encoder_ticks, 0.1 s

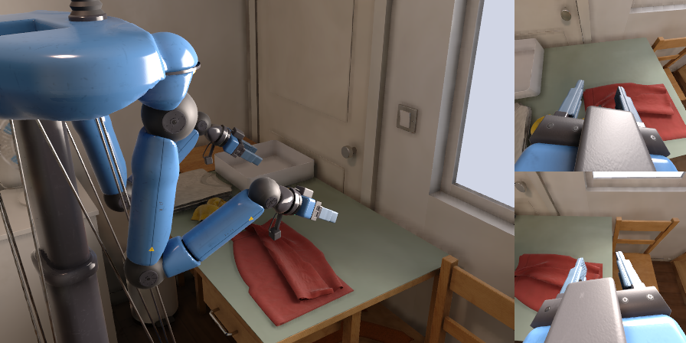R joints 22 -20 142 16 -66 -25, 455 -310 306, 84 -8 -53, -1 -99 13, 57. L joints -11 3 127 9 -77 -17, 563 89 322, 74 -30 -60, -45 -89 -12, 59. Torso joints 777. Base. Camera -427 -1080 949, 59 69 -41, 75 -66 -2
2304,1825,3660,2230,1295,1769,57,1926,2081,3493,2153,1168,1853,59,777,0,0,2048

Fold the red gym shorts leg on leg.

2315,1851,3634,2256,1242,1701,56,1946,2087,3471,2193,1138,1777,56,777,0,0,2048
